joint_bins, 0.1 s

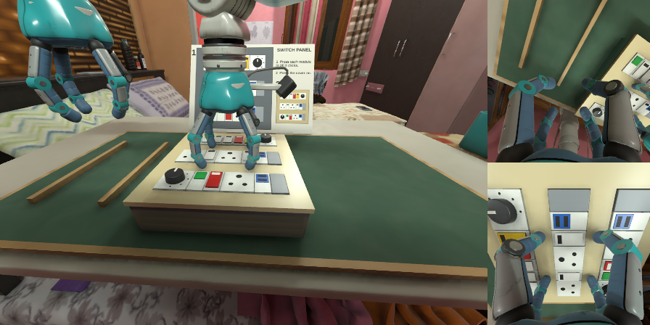R joints 96 2 -79 63 92 -83 -67, 424 113 75, 0 1 -100, -83 56 1, 91, tips 0 -52 123, 53 0 122, 0 52 123, -52 0 122. L joints 108 81 -103 126 -75 73 54, 370 293 153, -1 1 -100, 99 -11 -1, 55, tips 0 34 123, 34 0 123, 0 -34 123, -34 0 123. Torso joints 394. Camera 163 21 211, 84 21 -50, 24 -97 0

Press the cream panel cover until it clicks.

128 128 128 128 128 128 128 184 128 128 128 128 128 128 128 128 128 128 128 128 128 128 128 128 128 128 128 112 128 128 128 128 128 128 128 128 128 128 128 128 128
